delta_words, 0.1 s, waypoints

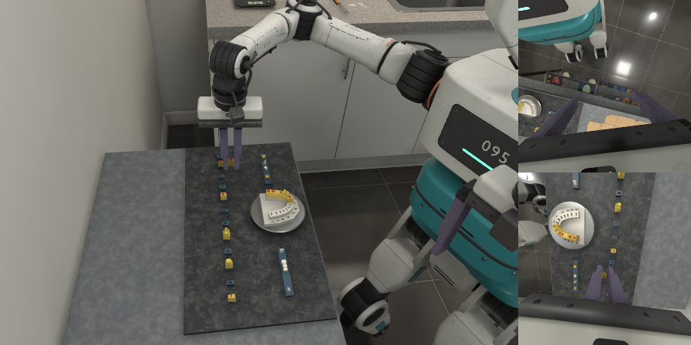R -46 633 679, -1 100 0, -100 -1 -5, 13. L 319 490 293, 0 100 0, 51 0 -86, 128. Camera 1584, 2 70 72, 100 -3 0

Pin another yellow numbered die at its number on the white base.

R right 21 up 11 near 15 tipaway 1 cw 2 close 5 L right 0
